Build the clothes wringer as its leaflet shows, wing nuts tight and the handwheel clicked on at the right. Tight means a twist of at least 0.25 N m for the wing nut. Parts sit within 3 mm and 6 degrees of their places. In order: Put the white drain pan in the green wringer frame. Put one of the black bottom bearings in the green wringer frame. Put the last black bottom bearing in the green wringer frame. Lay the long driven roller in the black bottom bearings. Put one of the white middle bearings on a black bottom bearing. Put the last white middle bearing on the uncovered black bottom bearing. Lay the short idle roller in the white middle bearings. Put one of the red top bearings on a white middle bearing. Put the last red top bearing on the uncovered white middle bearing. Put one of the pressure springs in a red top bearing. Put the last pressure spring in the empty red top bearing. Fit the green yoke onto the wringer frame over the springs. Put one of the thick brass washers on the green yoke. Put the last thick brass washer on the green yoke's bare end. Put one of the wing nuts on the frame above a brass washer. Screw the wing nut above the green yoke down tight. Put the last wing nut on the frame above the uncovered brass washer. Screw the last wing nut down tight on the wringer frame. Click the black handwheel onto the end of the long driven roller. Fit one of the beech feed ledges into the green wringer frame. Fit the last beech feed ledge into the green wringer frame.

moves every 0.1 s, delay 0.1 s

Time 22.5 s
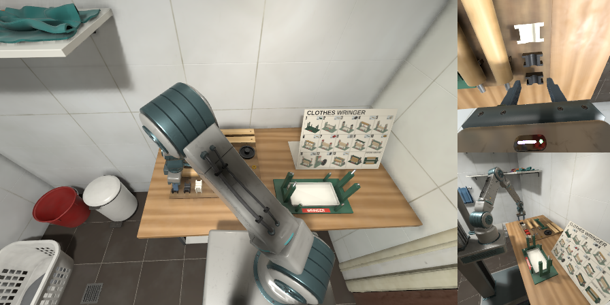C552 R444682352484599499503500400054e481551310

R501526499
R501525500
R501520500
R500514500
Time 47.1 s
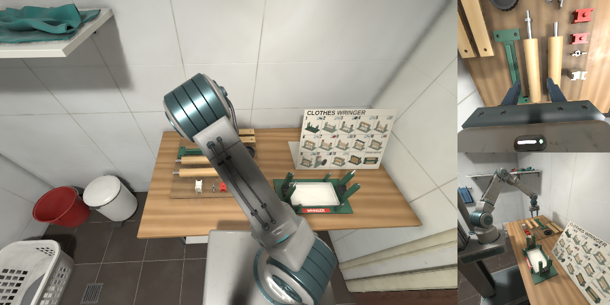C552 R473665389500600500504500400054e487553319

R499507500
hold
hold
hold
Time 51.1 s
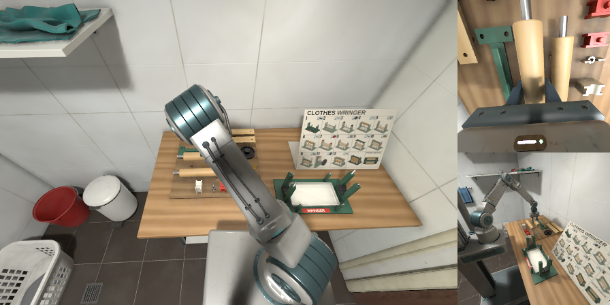C552 R478681387500600501504501400041e484561325

R551470482
R550471482
R550471483
R551471482500501499500
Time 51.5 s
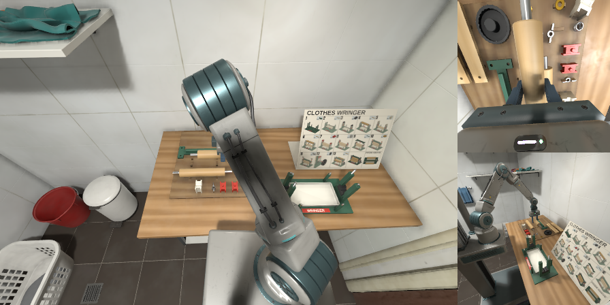C552 R497669380500600500504501400041e496547320

R551470482
R550470482
R551472482499500500500
R552474482
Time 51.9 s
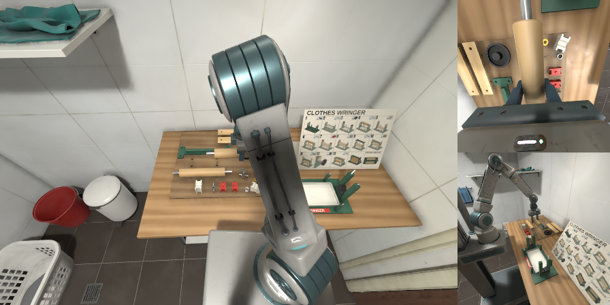C552 R517657373500600501503501400041e508536313

R553478481
R555481481
R556486481
R557490481
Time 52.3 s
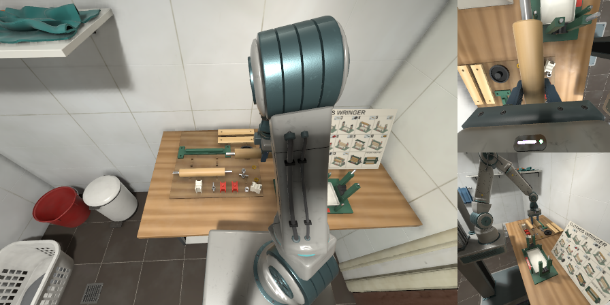C552 R538649365500600500503500400041e520529306

R557494480
R557496480500501500500
R557497480
R557497480
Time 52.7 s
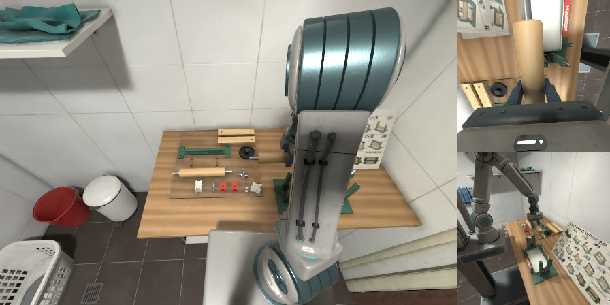C552 R561647357499600500502500400041e530526303

R557497480
R557498480
R554498481500501499500
R549499483
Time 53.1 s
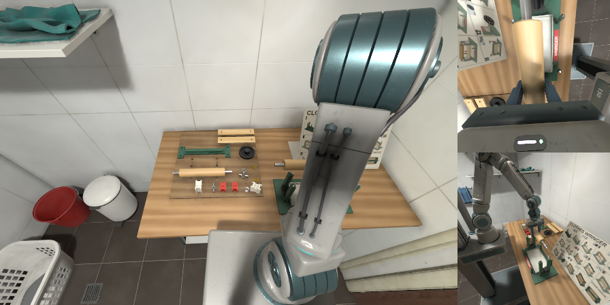C552 R583646349499600500502500400041e539526304

R536506487
R523515492
R510517497
R502513499
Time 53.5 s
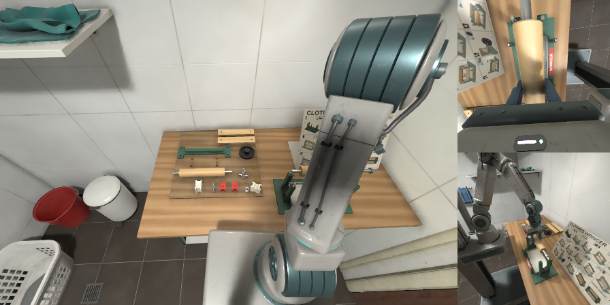C552 R596650345500600500502500400041e546528308

R499506500
hold
hold
hold
R500499500
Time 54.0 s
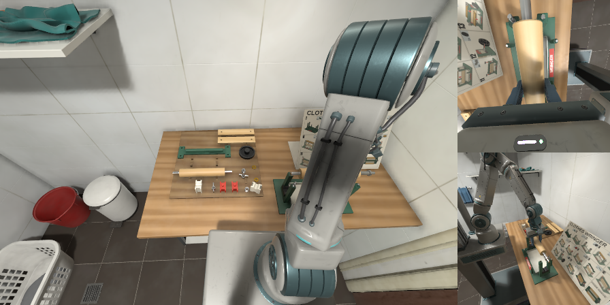C552 R596653344500600500502500400041e547529311

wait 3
R500508500
R500518500
R500526500
R500527500500500501500
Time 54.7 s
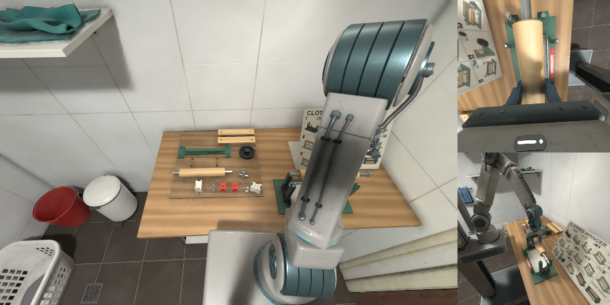C552 R597657345500600500502500400041e548531314

R499527499
R500527500
R500527500
R500527500e512516517
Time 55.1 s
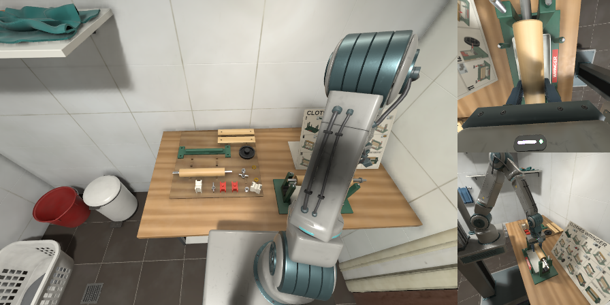C552 R596668345499600500502500400041e553536321

R500523499
R500519500
R500513500
R500511500
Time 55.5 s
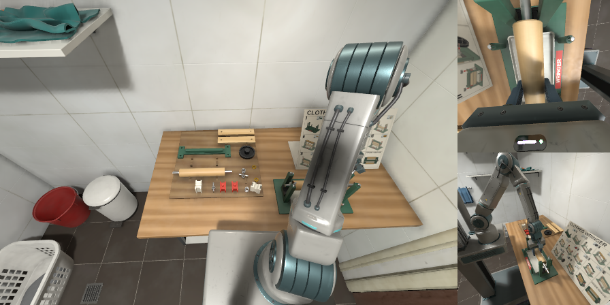C552 R596678344499600500502500400041e558542327

R500511500
R500512499
R500511500
R500508500
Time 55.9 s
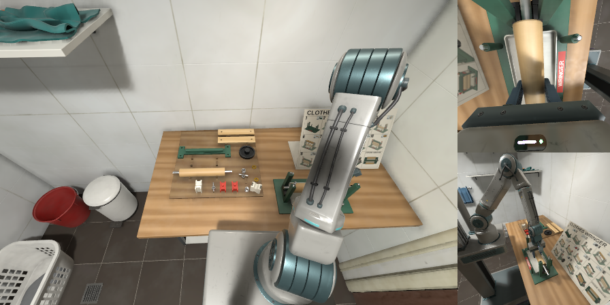C552 R596683344499600500502500400041e562545329

R499504500
hold
hold
hold
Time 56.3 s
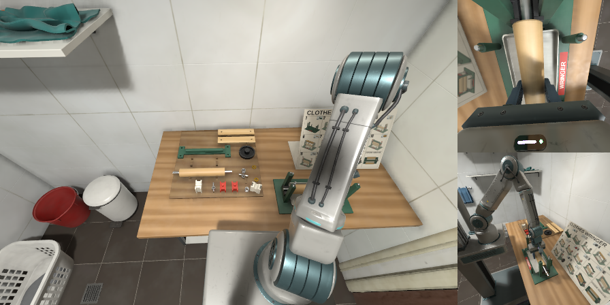C552 R596685345499600500502500400041e563546330

hold
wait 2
R500501500500499500510
R500501500500499500509
R500500499500500500500
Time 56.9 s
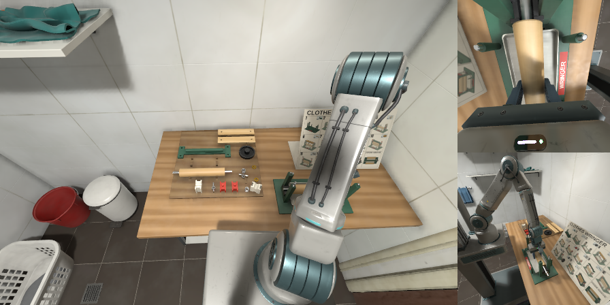C552 R596685345499600500502500400045e564546330

hold
R500500500
hold
hold
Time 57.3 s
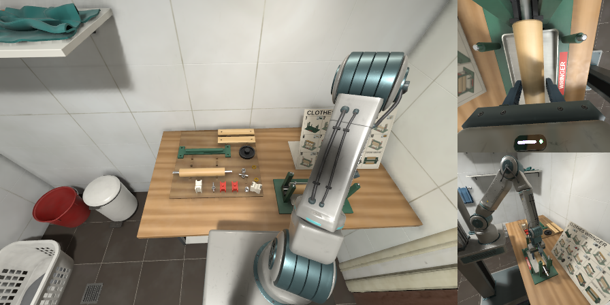C552 R596685344499600500502500400050e564546330

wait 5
R500501500
hold
hold
hold
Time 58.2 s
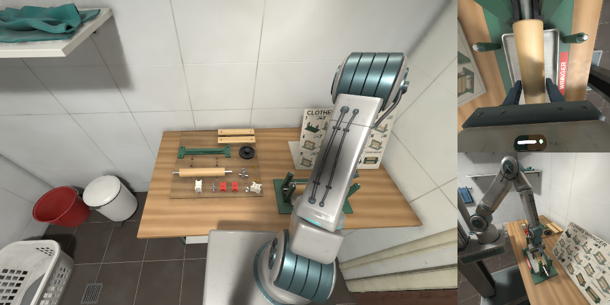C552 R596686345499600500502500400050e564546330

R500489500
R500476500
R500460500
R499451500
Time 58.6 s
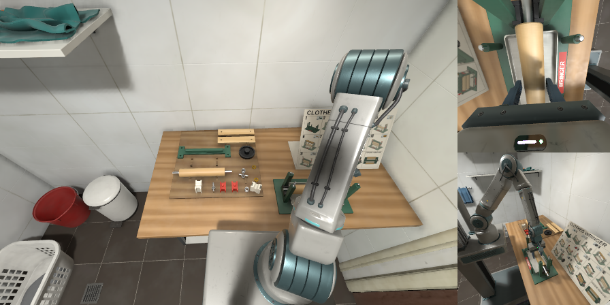C552 R596682345499600500502500400050e561544328

R500444500
R499443500
R495445500499498500500
R486452501499495500500
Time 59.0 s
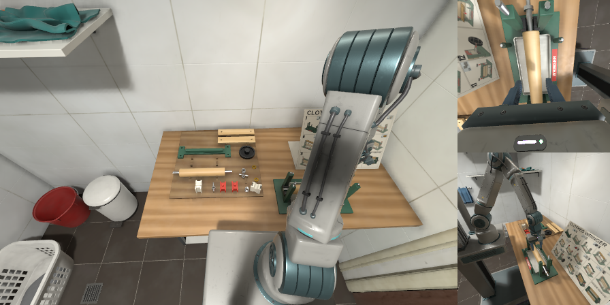C552 R596661345499600501502501400050e550533317

R468469502500489500500
R452486503500484500489
R442496503499481500500
R441497504500481500500
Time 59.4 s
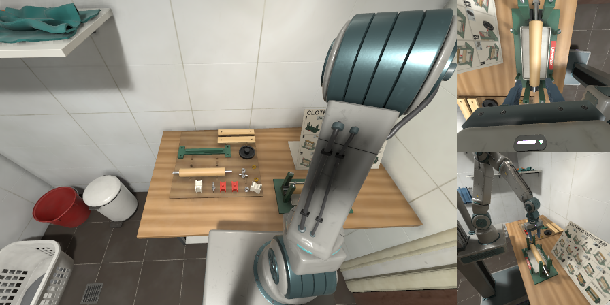C552 R585647345499600501515501401038e542525302

R441497504500481500500
R441497504500480500500
R441497504500480500500
R441498503500480500500
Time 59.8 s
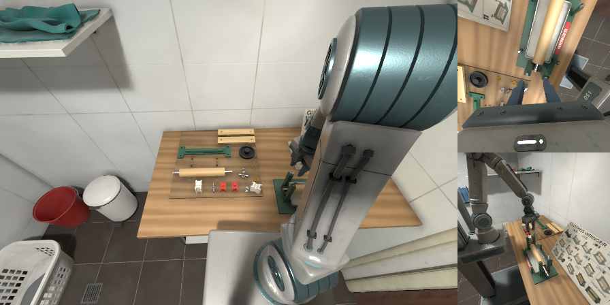C552 R562646347500600500541500409039e536522293

R442500503500481501500
R442504504500480501500
R442508504500480501500
R443512503500480500500
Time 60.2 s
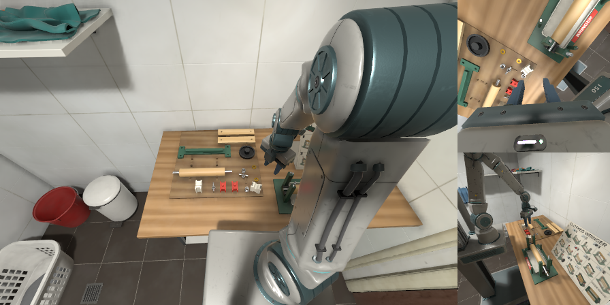C552 R538646348500600500564500423039e532521290

R444517503500481500500
R445521504500481500500e471510519
R446523504500480501500e468512521
R447524503500480501500e469514521
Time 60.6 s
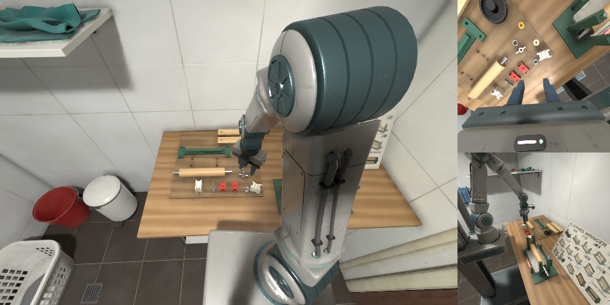C552 R516652350500600500582500443039e523524296

R447525503500481501500
R447526504500481500500
R447525504501480500500
R448525503501480500500
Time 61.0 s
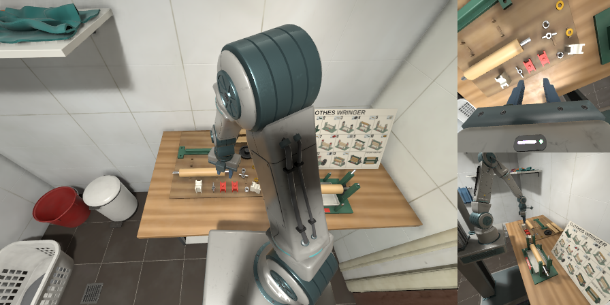C552 R495662351500600500595500468039e510531304

R451524503500482501500
R455522503500484501500
R462519503500486501500
R471517501500489500500
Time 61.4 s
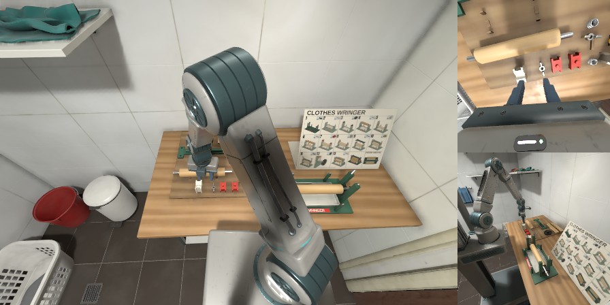C552 R475672352500600500600500493039e498539310

R484514501500494500500
R493512500
R499507500
hold
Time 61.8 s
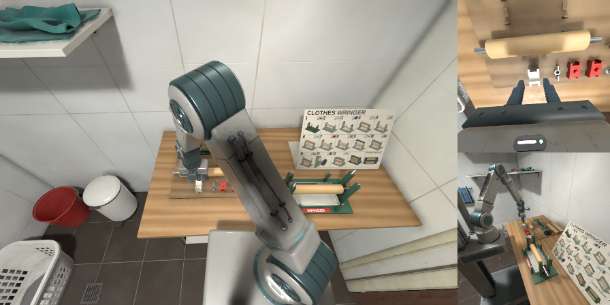C552 R467678353501600500600500503039e492545314

hold
hold
hold
R501507501
R501514501501499500500
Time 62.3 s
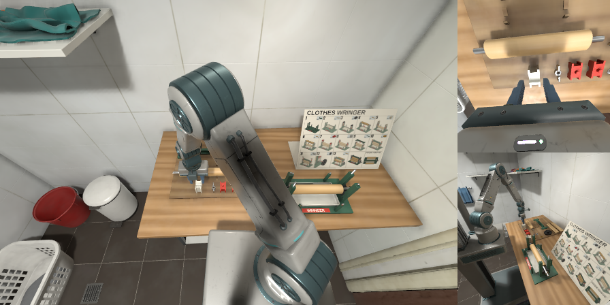C552 R467679353500600500600500503039e492545314

R501518500
R500517500
R501514500
R500510500
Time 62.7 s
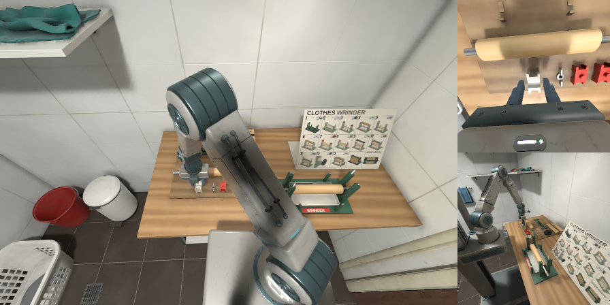C552 R467686353500600500600500504039e490549317

R500505500
hold
hold
R500500500500500500461
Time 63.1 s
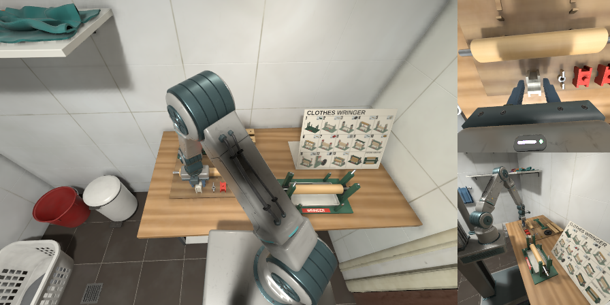C552 R467688353500600501600500504039e489551318

hold
hold
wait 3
R502489499
R506478499
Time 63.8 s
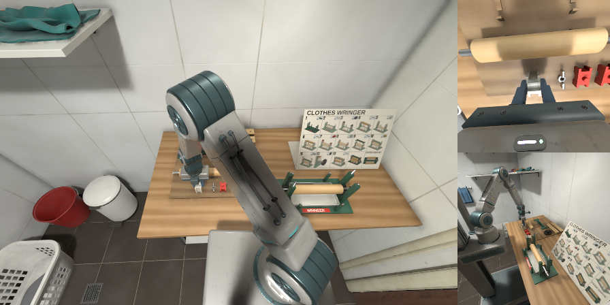C552 R467688353500600501600500504027e489551318

R520468498
R534466497
R543464497
R546464496499501500500
